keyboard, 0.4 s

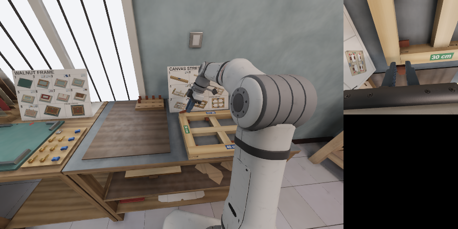R 94 368 546, -33 94 -2, 8 0 -100, 19. Base. Camera 461, 0 60 80, 100 0 0

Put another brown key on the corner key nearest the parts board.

> d45 f6 s25 i1 e15 j13 x1
